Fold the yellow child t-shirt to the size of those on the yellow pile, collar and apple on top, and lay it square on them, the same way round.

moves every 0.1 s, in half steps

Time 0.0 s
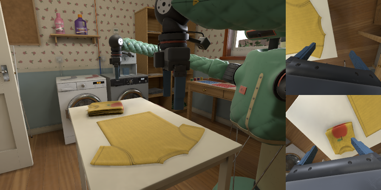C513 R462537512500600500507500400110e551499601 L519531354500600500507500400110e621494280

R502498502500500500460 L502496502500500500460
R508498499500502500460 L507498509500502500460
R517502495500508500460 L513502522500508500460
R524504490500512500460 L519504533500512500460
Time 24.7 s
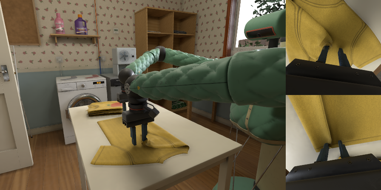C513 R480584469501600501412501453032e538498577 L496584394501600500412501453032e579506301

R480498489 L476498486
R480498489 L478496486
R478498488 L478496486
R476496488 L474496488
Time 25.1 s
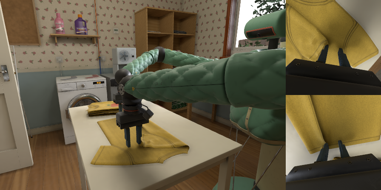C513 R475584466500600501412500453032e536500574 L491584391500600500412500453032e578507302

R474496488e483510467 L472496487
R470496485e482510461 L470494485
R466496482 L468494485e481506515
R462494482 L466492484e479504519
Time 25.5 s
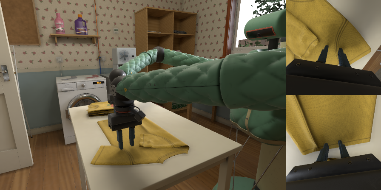C513 R468584463500600501412500453032e533500568 L484584388500600500412500453032e577507303

R462490482 L464490486e476502521
R462488482 L464488484
R463488480 L466488486
R463488478 L466488486
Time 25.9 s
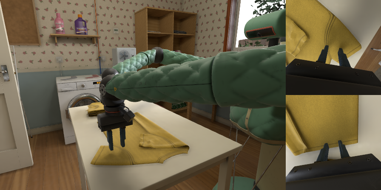C513 R459582458500600501412500453032e531501561 L476582384500600500412500453032e574507306

R461488480 L464486486
R461488480 L464486486
R462488482 L466488486
R466488482 L469488489e476504524
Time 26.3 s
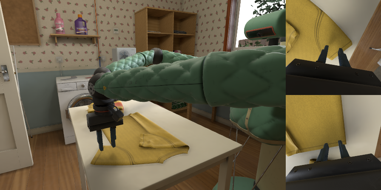C513 R451580454500600501412501453032e528503553 L468580381500600500412500453032e571507308

R468488485 L471488489e476504524
R481492491 L483490495e481506519
hold
hold
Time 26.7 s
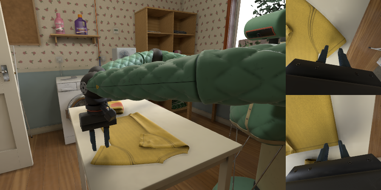C513 R446579451500600501412500453032e527503548 L464579379500600500412500453032e570507310

hold
hold
hold
R502502502 L500502500
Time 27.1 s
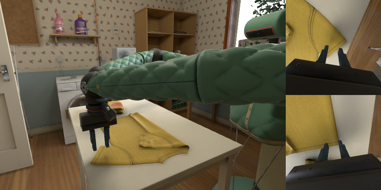C513 R446579451500600501412500453032e527503548 L464579379500600500412500453032e570507310

R502506502 L500508500
R502512502 L500512500
R502514502 L498516498
R502516502498500500500 L498516498
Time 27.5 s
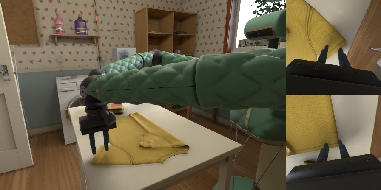C513 R446582451500600500412500453032e527505548 L463583378500600500412500453032e569508310

R501516504 L498516498
R501514504 L498512498
R502510502 L498510498
hold
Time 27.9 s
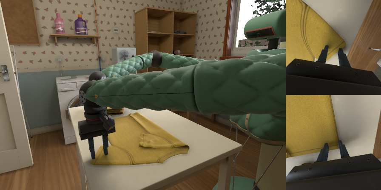C513 R446586452500600500412500453032e526507549 L462586378500600500412500453032e569510310

hold
hold
hold
R502498502
R502500502 L502500502
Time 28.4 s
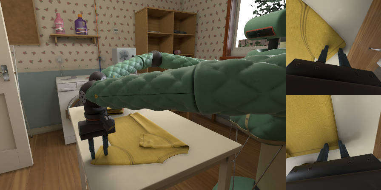C513 R446586452500600500412500453032e526507549 L462586378500600500412500453032e569510310

R502502502 L502502502
R502504502 L502504502
R502504502 L502504502
R502504502 L504504503
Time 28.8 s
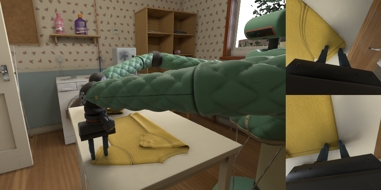C513 R446587452500600500412500453032e526508549 L462587378500600500412500453032e569511310

R502504502
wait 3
R502504502 L502504502
hold
hold
R504504503500500500497 L504504503500500500497
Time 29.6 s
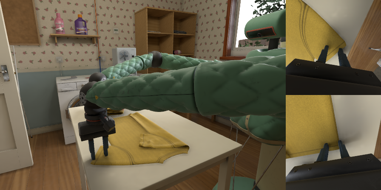C513 R446587452500600500412500453032e526508548 L462587378500600500412500453032e568511310

R506504503 L506504503
R507504505500500502497 L509504506
R509504506 L509504506500500500497
R509504506500500500497 L509504506
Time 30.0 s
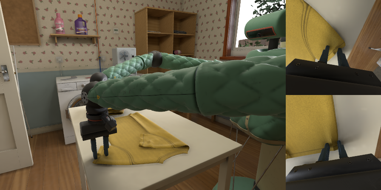C513 R447587452500600500412500453024e526507549 L463587378499600500412499453027e569511310

R509502506 L509502506500500498497
R509502506500500500497 L509502506
R509504506 L509504506500500500497
R507502505498500500497 L510504504
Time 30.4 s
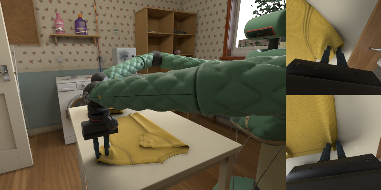C513 R448587453500600500412500453017e526507551 L465587379499600500412499453021e569511309

L508502503500502500497
R504504503500500500497
L504504503500500498497
R502504500500500502497
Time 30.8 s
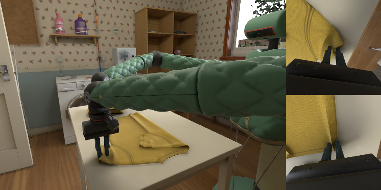C513 R449587453500600500412500453012e527507551 L465587379500600500412500453016e570511309

L502504502500500500497
R502502500500500500497
L502504500500500500497
R502504500500500500497
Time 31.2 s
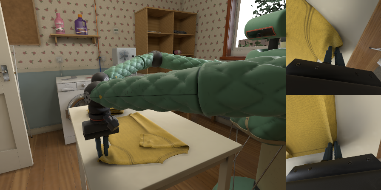C513 R449587453500600500412500453005e527507551 L465587379499600500412499453011e570511309

L504504503498500498497
hold
L502504502500500500497
hold
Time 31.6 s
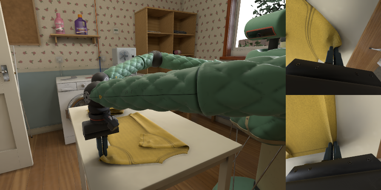C513 R449587453500600500412500453005e527507551 L465587379499600500412500453004e569511309

R502502500500500500507
hold
hold
L504504501500500500507
hold
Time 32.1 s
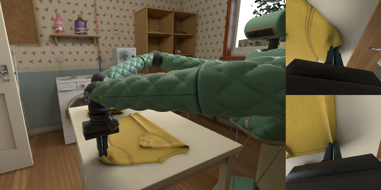C513 R449587453500600500412500453005e527507551 L465587379499600500412500453005e570511309

hold
L502504502
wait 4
R502504500498500500490 L502504502498500500490
hold
hold
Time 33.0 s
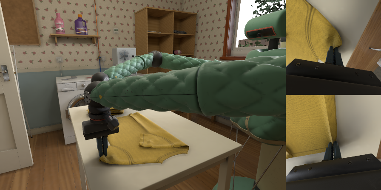C513 R449587453500600500412500453005e527507551 L465587379499600500412499453004e569511309

R504502503500502502500 L502502500
R504500503499502504500 L504494501500502502500
R502496500497500504500 L504482503497502504500
R504492503497500506500 L505472505497500506500
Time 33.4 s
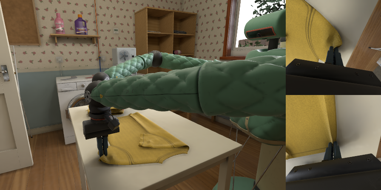C513 R449587453499600499412498453005e527507552 L465586379498600499411498454004e570510309

R506488503495500507500 L507466505497500506500
R505484505495500507500 L513464506497500508500
R506486503495500507500 L515462508495500507500e499482506
R508486503497500508500 L517464509495500507500
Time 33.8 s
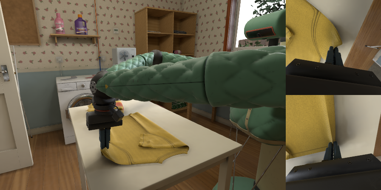C513 R449585453493600496412492453005e528505556 L467579380493600496412492454004e573507307

R508486503496500510500 L518464511495500507500
R509486506494500509500 L524464512494500509500
R511486506494500509500 L528464515494500509500
R511486508494500509500 L533466520496500510500
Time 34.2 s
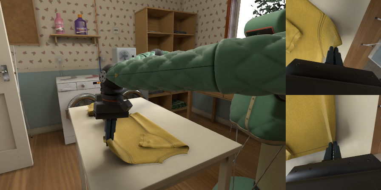C513 R451582454487599493413485454005e530503561 L472572382487599493413485454004e576502305

R513486508494500509500 L535468522494500509500
R513488510494500511500 L539468522494500509500e506482501
R515488508494500511500 L543470523494500509500
R517490509494500511500 L548476526494500509500
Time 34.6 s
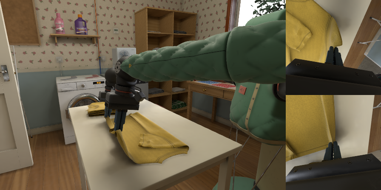C513 R453580455480597489414477454005e532502567 L479566387480597489414477455004e580498304

R517492509494500511500 L550480526494500511500
R516492511494500509500 L552484529494500511500
R516494511494502511500 L552488529494500511500
R518494511494500511500 L554492529494500511500e502490502
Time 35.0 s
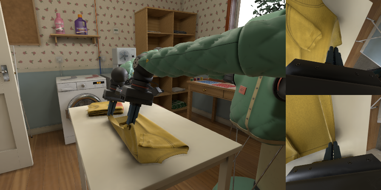C513 R457579457472595485416468456004e535501573 L490563392472595485416468456004e583496302

R519496509494500511500 L554498529494500509500e499490504
R518498511492500511500 L554502529494500509500e497494506
R516500511494500511500e507506517 L550506528494500509500e493500507
R515502510494500511500e506504515 L548512526494500511500e491502507
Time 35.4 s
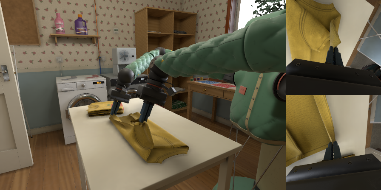C513 R460579459464592481419460457004e538500579 L501564398465592481419460457004e585493301

R515500506494500509500 L547516524494500511500e489502508
R515504506494500509500 L543518523494500509500
R513504508494500509500 L537520522494500509500
R511504508494500511500 L533522520494500509500
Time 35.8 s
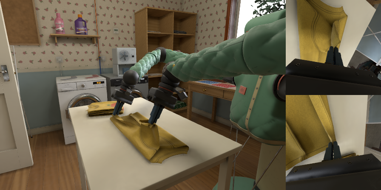C513 R463580460458588478422453459004e540500583 L510568403458588478422452459004e583493303

R511504506494500511500 L530524517494500509500
R512504504494500509500 L528526515494500509500
R509504506495500507500 L522526512495500507500
R508506503495500507500 L517524509497500508500
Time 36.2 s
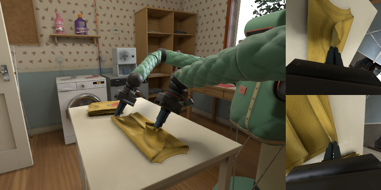C513 R464582461452584474425446461004e541502587 L515574405453584474425446461004e580495305

R506506503496500510500 L515524508497500508500e480510513
R504506503496500510500 L511524506497500508500e479512515
R504504503497500508500 L509522506495500507500e480510511
R504506503497500506500 L508522503497500508500e482516511
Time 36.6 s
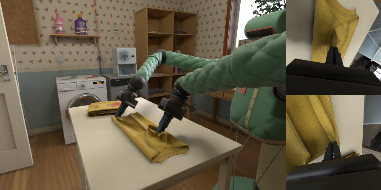C513 R465584462448581472429441463004e542504589 L517580407448581472428441462004e577496306

R502502500497500506500 L504518503497500508500
L502512500
hold
hold
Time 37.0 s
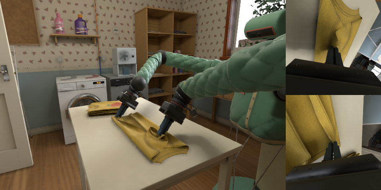C513 R465584462446579471430439463004e542505590 L517583407446579471430439463004e576498307

hold
R502498502
R502498502500500500531 L502496500500500500531
R502494500500500498500 L502492500500500498500
R502490500503500496500 L502488500503500496500
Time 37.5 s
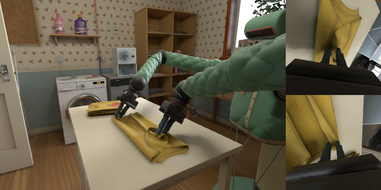C513 R465583462446579471430439463028e542505590 L517582407447580471430439463029e576497307

R504488501503500494500 L502488500503500494500
R504496503503500494500 L502490500503500492500
R502496502503500494500 L502492502503500494500
L504494503503500496500
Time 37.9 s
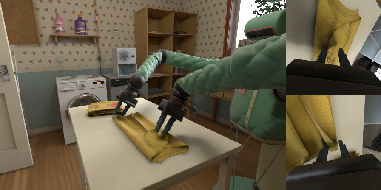C513 R465583462450582473427443462035e542503589 L517581407450582473427443462035e577497306

R504496501500500498500
R504496501503498496500 L504496503500500498500
R506496503506498491500 L504498503503500492500
R506498503508500485500e488490474 L506498503508500485500
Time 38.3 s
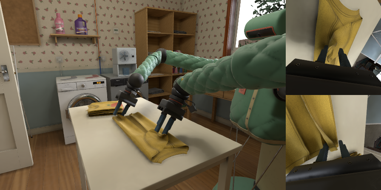C513 R466583462454585475425448460035e542502588 L518581407454585475425447460035e578497306

R506500503512502478500 L510500504511500480500
R508500503514500474500 L512500504512500476500
R511500506515500472500 L515500506514500474500
R515500506515500470500 L519500507514500474500e505512493
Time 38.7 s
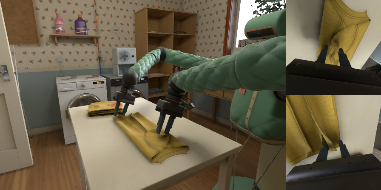C513 R467583463471594485417467456035e539499582 L520581408470594484417466456035e580499303

R515500508515500470500 L519500507514500474500e503512494
R515498508517500470500 L521500509514500474500
R519498509517500470500 L525500510514500474500
R521498509517500470500 L529502511514500474500
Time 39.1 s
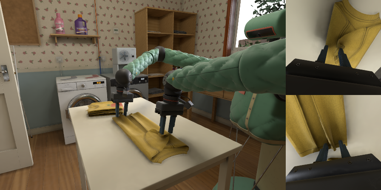C513 R471584465492600496412492453035e536499575 L525582410488599494412487454035e582501301

R522498512515500470500e480508458 L528500513512500476500
R520496511513500472500 L528500513512500478500
R520496513512500478500 L528498513509500483500
R520496511511500484500 L526496512506500489500
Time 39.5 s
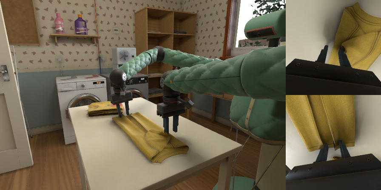C513 R475584467511599506412512453035e534499569 L530582412502600501412503453035e582504299

R520494511508500485500 L526496514503500492500
R518494511508500485500 L524496512503500492500
R516494511508500485500 L524496512503500492500e493504505
R515494508506500485500 L520494511503500492500e493502505
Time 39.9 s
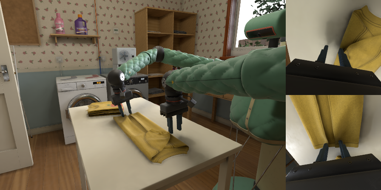C513 R478583469522597512414525454035e533499567 L535582414508600504412509453035e582505299

R511494506504500490500 L515496508e493504503
hold
hold
hold
R502492502500508502500 L498488502502506500500
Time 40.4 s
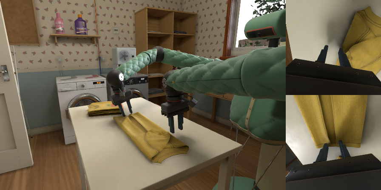C513 R479582469524596513415527455035e533499566 L536582415509599504412510454035e582505299

R503486505499518504500 L495480503502514500500
R505482505497522504500 L495476505502518500500
R505482505497522504500 L493476507500518500500
R505482505497522504500e504492503 L487476506500518500500
